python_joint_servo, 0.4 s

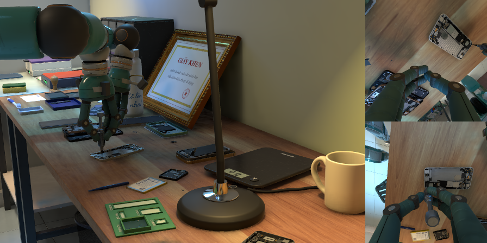R joints 106 57 -77 103 89 -84 52, 505 -120 67, 0 0 -100, 95 31 0, 4, tips 0 -10 145, 12 9 146, -12 11 145. L joints 108 27 -70 47 -81 95 -95, 581 20 56, -28 -12 -95, -70 -65 29, 0, tips 0 4 144, 12 -4 146, -12 -5 146. Torso joints 383. Base. Camera 172 -1256 391, 43 87 -25, 90 -45 -2
right.servo_j([1.843, 0.990, -1.337, 1.790, 1.560, -1.466, 0.899])
right.gripper.move(0.004)
right.move_thumb(0.000, -0.010, 0.145)
right.move_index(0.012, 0.009, 0.146)
right.move_middle(-0.012, 0.011, 0.145)
left.servo_j([1.880, 0.467, -1.222, 0.813, -1.407, 1.656, -1.655])
left.gripper.move(0.000)
left.move_thumb(0.000, 0.004, 0.144)
left.move_index(0.012, -0.004, 0.146)
left.move_middle(-0.012, -0.005, 0.146)
torso.move(0.383)
base.move(0.000, 0.000, 0.000)

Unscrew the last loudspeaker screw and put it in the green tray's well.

right.servo_j([1.846, 0.996, -1.321, 1.798, 1.566, -1.481, 0.634])
right.gripper.move(0.000)
right.move_thumb(0.000, 0.003, 0.138)
right.move_index(0.012, 0.000, 0.142)
right.move_middle(-0.012, -0.003, 0.139)
left.move_thumb(0.000, 0.003, 0.144)
left.move_index(0.012, -0.002, 0.146)
left.move_middle(-0.012, -0.004, 0.145)
